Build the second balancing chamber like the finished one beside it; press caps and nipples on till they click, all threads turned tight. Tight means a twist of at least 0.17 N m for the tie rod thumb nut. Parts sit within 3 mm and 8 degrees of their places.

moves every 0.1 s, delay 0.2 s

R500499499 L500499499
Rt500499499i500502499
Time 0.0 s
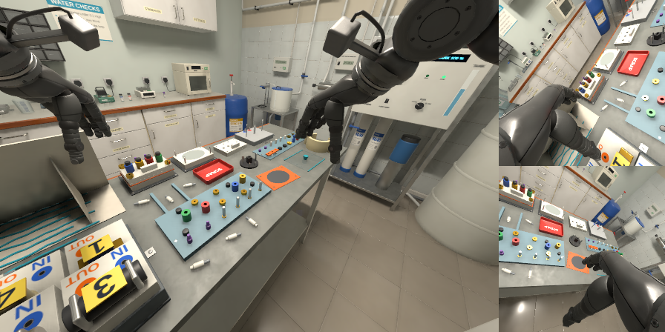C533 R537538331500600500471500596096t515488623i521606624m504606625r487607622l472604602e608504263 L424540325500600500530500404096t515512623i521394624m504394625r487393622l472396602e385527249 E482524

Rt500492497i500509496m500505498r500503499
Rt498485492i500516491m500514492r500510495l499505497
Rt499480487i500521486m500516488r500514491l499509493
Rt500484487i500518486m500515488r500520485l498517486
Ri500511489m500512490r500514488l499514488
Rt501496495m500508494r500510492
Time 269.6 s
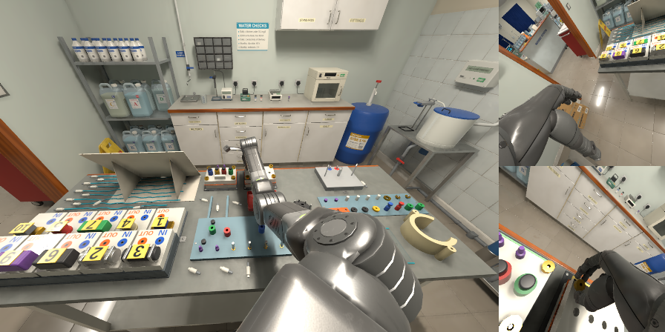C538 R497643434501600500490500600022t511528624i524564625m507566625r490540563l479539557e518609335 L361540177500600500574500433096t515512623i521394624m504394625r487393622l472396602e417545121 E452538

R500499501500497501500t501505499i500499499m500500499
R500500500499535501500t500510497i499496499m500498498r500500498l500500497
R499500499500553500500t501512497i499495499m500496499r500500497l501500497
R499499500500557500500t503512497i499495499m500496499
R499500501500558500500t505512497i499494498r500500497l501501498
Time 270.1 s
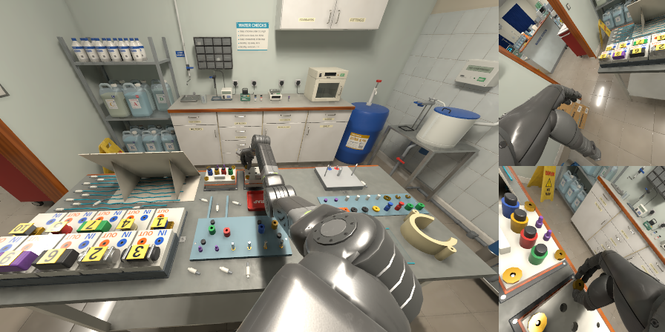C538 R497643433500600500458501591017t514531624i524562625m506563624r490540565l479539559e523607338 L361540177500600500574500433096t515512623i521394624m504394625r487393622l472396602e416545120 E452538

R499500501500557500500t507512497i499492498m500494498r500500497l500500498
R499499501501548499500t510512497l500500498
R500499501501540499500t512512497r500500497l500500498
R501499501500535499500t510512497i498495498
R501499501500517500500t505506499i499498499m499497499r500500499
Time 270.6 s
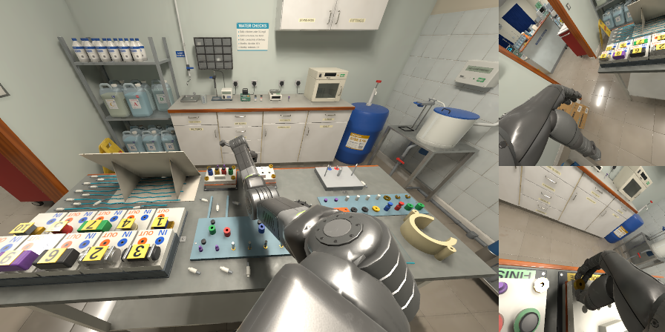C538 R497643434499600500550500586014t510533623i524560625m507562625r491540561l479540555e509603337 L361540177500600500574500433096t515512623i521394624m504394625r487393622l472396602e417545121 E452538

R500499501500491500500t500501500i501500500m499500500r500500502l500500501
R500499501500473500500t501499500i501501500m500501500r500500502e506531484
R500500500500464500500t501499500i500502500m501502500
R500500500500456500500t501498500i500502500m501503500
R501500500500448500500t505501500i499500500m500501500r499501505l500499505
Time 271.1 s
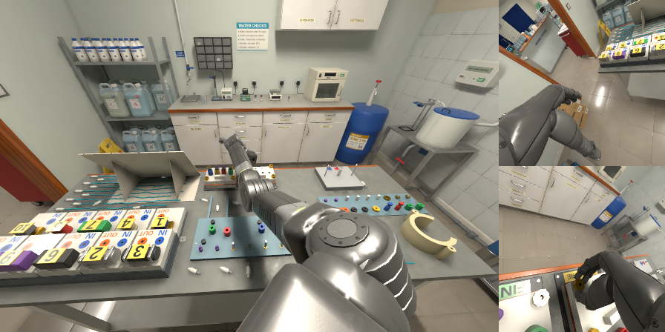C538 R497643434500600500559500580016t509531624i525561625m506562625r491540560l479540554e506600338 L361540177500600500574500433096t515512623i521394624m504394625r487393622l472396602e417545121 E452538

R501499501500444500500t505507499i499497499m499497499l500499504
R502499501500456500500t505512498i498494499m499494499r499501501l500500501
R502499501500497500500t503516496i499493498m499493498r500500497l501501497
R501500501500535500500t500515495r500500497
R500500501500554500500r500500497l501501498
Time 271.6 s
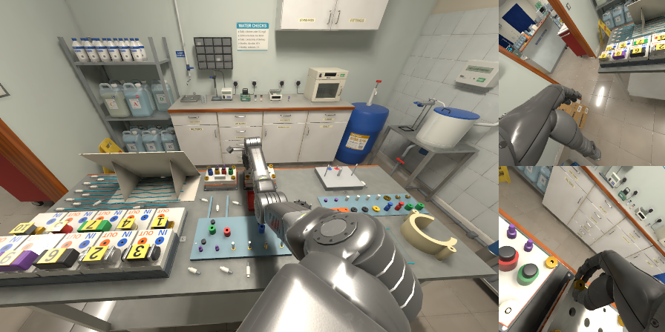C538 R496643434501600500480500598016t515530624i524561625m506562624r490540565l478539558e517609336 L361540177500600500574500433096t515512623i521394624m504394625r487393622l472396602e416545121 E452538

R500500501501555500500t501514496m500494498r500500497l500500498
R501499501501547499500t504513497i499496499l500500498
R502499501500538499500t507509498i499498500m500494498r500501497l500500498
R503499501500534500500t509510497m500493497r500501497l500501498
R503499500500523500500t511511497l500501498
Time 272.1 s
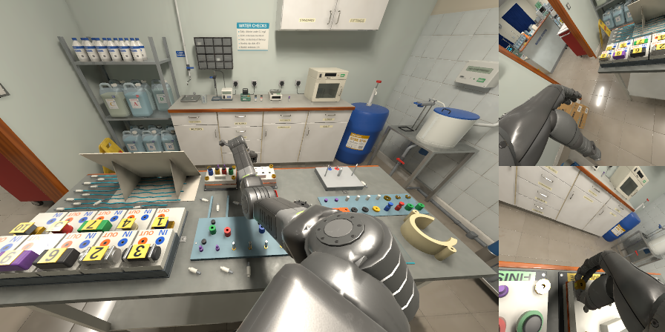C538 R497643434500600500553500585013t509533623i524558624m506563625r490540560l479540554e507602337 L361540177501600500574500433096t515512623i521394624m504394625r487393622l472396602e417545121 E452538

R503499499500510500500t511510498m500494498r500501498
Rt512510498m500492497l500501499
Rt512509498r500501499
Rt509509498i499500500m499494498r500502499
Rt500504499m500496499r500501500
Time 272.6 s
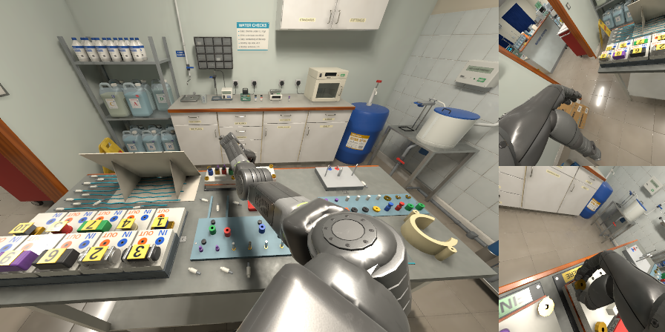C538 R496643434500600501577500563014t511532624i524558625m506564625r490542556l478541551e503590342 L361540177500600500574500433096t515512623i521394624m504394625r487393622l472396602e417545120 E452538

Rt496500500i500501500m500499500r500499500
Rt496498500m500501500
Rt497497500i500502500m500502500
Rt497497500i500503500m500502500
Rt498498500i500502500m500503500
Rt498496500i500506500m500503500r500499502l500499501
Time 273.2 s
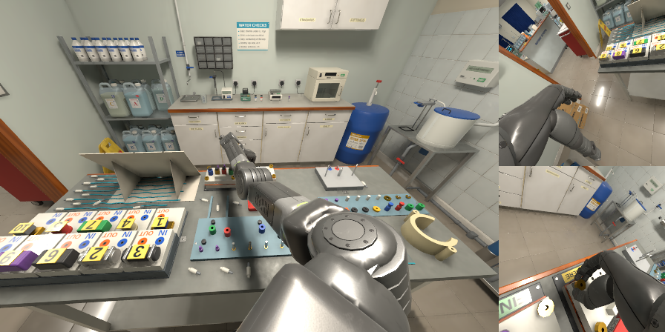C538 R497643434500600500578499563017t516531624i525560625m506565626r490541556l478542551e503590342 L361540177500600500574500433096t515512623i521394624m504394625r487393622l472396602e417545120 E452538

Rt499496499i499507500m500501499r500499506l501497503
Rt500497500i499505501r500499505l501498506
Rt501499500l501499504
Rr500500502l500500502
Rr500500502l500500502
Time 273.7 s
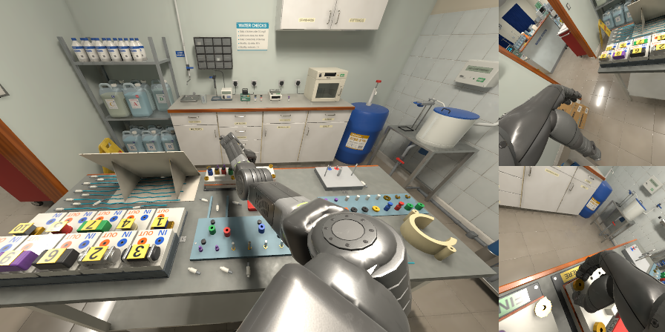C538 R497643434500600500578500563027t514526624i524568625m506568625r490540561l479539554e503590343 L361540177500600500574500433096t515512623i521394624m504394625r487393622l472396602e417545121 E452538

R501495500t501501500i500498499r500500504l500500503
R501487500t501505499i500496499m500498500
R500479500t501500500i500499500m500501500
R500474500t500504499i500498499m500498499
R501473500t500509498i499495499m500496499r500500497l501500498
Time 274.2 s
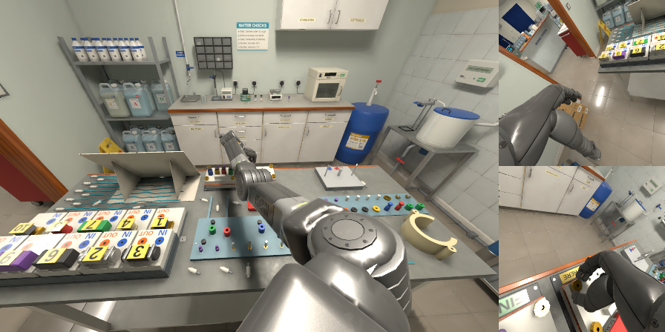C538 R497640434500600500578500563023t515528624i524565625m506567625r490540565l478539559e503590342 L361540177500600500574500433096t515512623i521394624m504394625r487393622l472396602e417545121 E452538

R501478500t501513497i499493498m500494498
R501485501l501500497
Rt499492502i501505501m500502501r500500502l500500502
R501497501t499489503l500500502
hold
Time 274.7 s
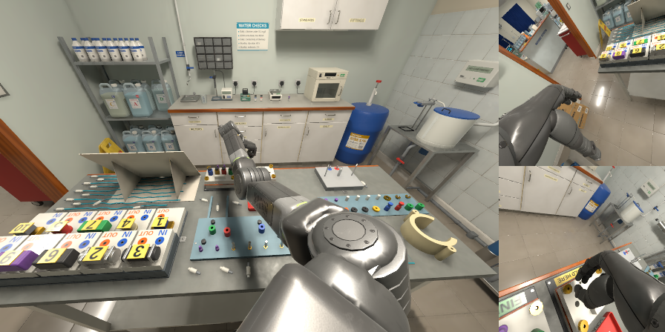C538 R497629434500600500578500563006t516539621i523559623m506562623r490540563l479539557e502589342 L361540177500600500574500433096t515512623i521394624m504394625r487393622l472396602e417545121 E452538

Rm500501501r500500501l500500501
hold
hold
R501500500
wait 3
R501499500
R500498501
R498495502502499500500
R496491504504498500500
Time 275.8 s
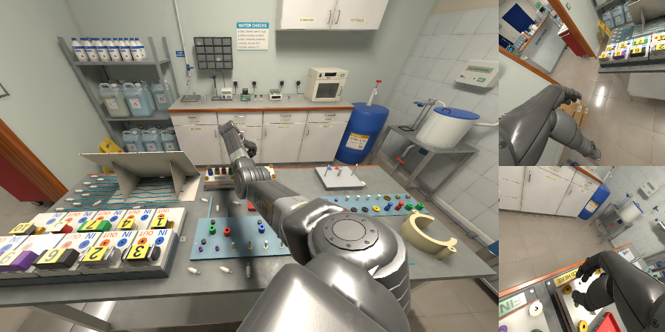C538 R497629434500600500578500563023t515528624i524566625m506566625r490540566l479539559e502589342 L361540177500600500574500433096t515512623i521394624m504394625r487393622l472396602e417545121 E452538

R492488505505498500500e500501499
R488483506507497500500e501501500
R485479506509496500500e500504499
R480477505510494500500e500506498
R474475504510492500500e499504498
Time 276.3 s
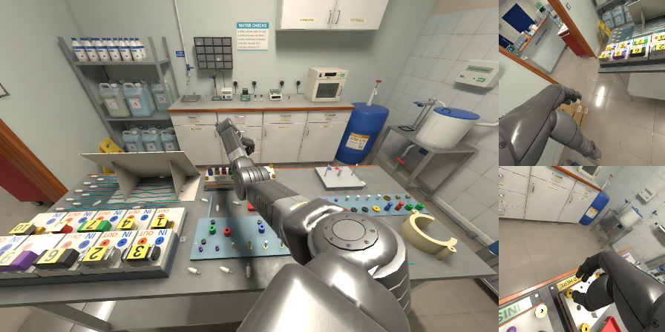C538 R493624436500600508576495565023t515528624i524566625m506566625r490540566l479539559e502589342 L361540177500600500574500433096t515512623i521394624m504394625r487393622l472396602e417545121 E452538

R467473502511491500500e500503498
R460473498512489500500e499505497
R453474492512486501500e499508496
R445475486512484501500e500508495
R438479478512482501500e500508496
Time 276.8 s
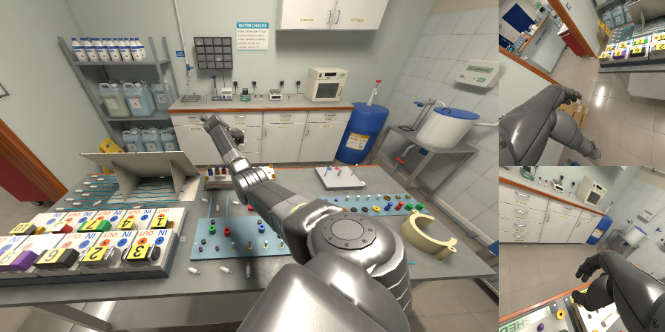C538 R478611438498596527565481573023t515528624i524566625m506566625r490540566l479539559e501591341 L361540177500600500574500433096t515512623i521394624m504394625r487393622l472396602e417545121 E452538

R433485468510479501500e500509495
R428492458508477501500e501509495
R427500447506475500500e501509495
R426511434504472499500e501511495
R429520423502471498500e502511494
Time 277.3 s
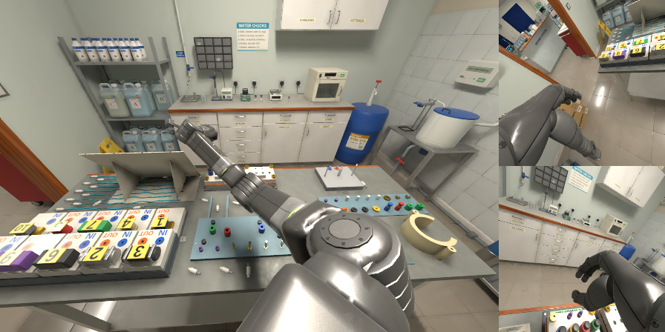C538 R444601425485589542538465586023t515528624i524566625m506566625r490540566l479539559e501596339 L361540177500600500574500433096t515512623i521394624m504394625r487393622l472396602e417545121 E452538

R436526413498471500500e502510495
R445505412490478514500e501501500
R453477411479485529500e500491506
R464458413471491533500e498483509
R476457410466492529500e498481510
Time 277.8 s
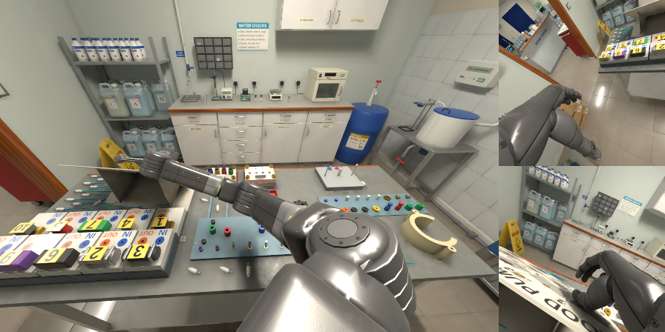C538 R407608384463588530496466594022t515529624i524566625m506566625r490540566l479539559e501600336 L361540177500600500574500433096t515512623i521394624m504394625r487393622l472396602e417545121 E452538

R488462408465492523500e498482509
R499469412473487512500e498480509
R505476425495477497500e494470511
R509484440516468486500e492461512
R513491454526465482500e492459511
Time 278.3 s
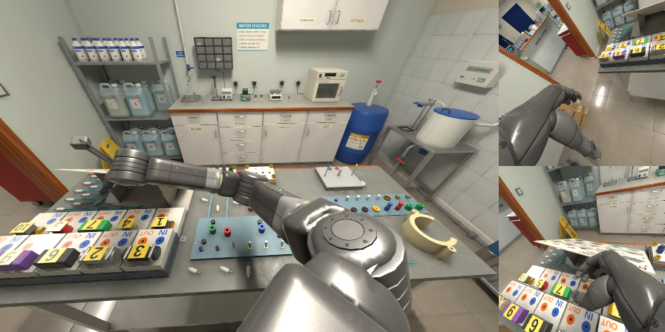C538 R394589335427565479485515598023t515528624i524566625m506566625r490540566l479539559e500591341 L361540177500600500574500433096t515512623i521394624m504394625r487393622l472396602e417545121 E452538

R518496464526467483500e495460509
R521500472524470484500e497463507
R522502478522474484500e499466506
R522504484520477485500e499470504
R520504489517481487500e500475503
